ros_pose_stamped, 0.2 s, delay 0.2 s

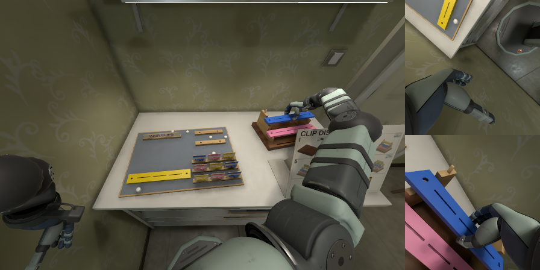R 441 -727 126, -2 -1 -100, 98 -22 -2, 40, tips 15 11 105, 18 64 106, 4 63 106, -11 76 103. L 265 248 226, -71 44 -55, -62 0 79, 81, tips 13 10 103, 18 -89 104, 3 -90 105, -11 -90 102. Base. Head -26 47. Camera 125 -37 607, 61 -29 -73, -43 -90 0
right_pose: {position: {x: 0.4414, y: -0.7271, z: 0.1263}, orientation: {x: -0.780, y: -0.626, z: 0.012, w: 0.002}}
right_gripper: {position: 0.0397}
right_thumb: {thumb_x: 0.0148, thumb_y: 0.0112, thumb_z: 0.1052}
right_index: {index_x: 0.0177, index_y: 0.0639, index_z: 0.1058}
right_middle: {middle_x: 0.0036, middle_y: 0.0632, middle_z: 0.1062}
right_ring: {ring_x: -0.0105, ring_y: 0.0762, ring_z: 0.1025}
left_pose: {position: {x: 0.2650, y: 0.2477, z: 0.2264}, orientation: {x: 0.550, y: -0.688, z: -0.447, w: 0.156}}
left_gripper: {position: 0.0806}
left_thumb: {thumb_x: 0.0126, thumb_y: 0.0103, thumb_z: 0.1033}
left_index: {index_x: 0.0177, index_y: -0.0890, index_z: 0.1043}
left_middle: {middle_x: 0.0034, middle_y: -0.0895, middle_z: 0.1053}
left_ring: {ring_x: -0.0106, ring_y: -0.0901, ring_z: 0.1021}
base: {forward: 0.0000, left: 0.0000, turn_left: 0.000}
head: {pan: -0.449, tilt: 0.821}

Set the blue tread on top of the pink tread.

right_pose: {position: {x: 0.4422, y: -0.7275, z: 0.1124}, orientation: {x: -0.779, y: -0.626, z: 0.017, w: -0.003}}
right_gripper: {position: 0.0248}
right_thumb: {thumb_x: 0.0152, thumb_y: 0.0209, thumb_z: 0.1046}
right_index: {index_x: 0.0174, index_y: 0.0600, index_z: 0.1053}
right_middle: {middle_x: 0.0039, middle_y: 0.0563, middle_z: 0.1043}
right_ring: {ring_x: -0.0106, ring_y: 0.0761, ring_z: 0.1025}
left_pose: {position: {x: 0.2649, y: 0.2478, z: 0.2263}, orientation: {x: 0.550, y: -0.689, z: -0.447, w: 0.156}}
